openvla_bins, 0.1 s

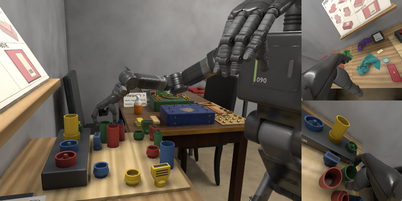R -204 103 1034, -2 97 22, -100 -1 -6, 54, tips 15 11 125, 24 81 126, 6 80 126, -10 40 66, -21 39 60. L 162 -59 397, -2 97 22, 84 -10 54, 96, tips 15 12 123, 21 -106 124, 4 -106 125, -13 -107 122, -28 -104 102. Base. Camera 434, 2 -97 -22

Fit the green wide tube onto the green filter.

128 128 128 128 128 128 121 128 128 128 128 127 128 128 127 128 128 128 128 128 128 128 128 128 128 128 128 128 255 128 128 128 128 128 128 128 128 128 128 128 128 128 128 128 128 128 128
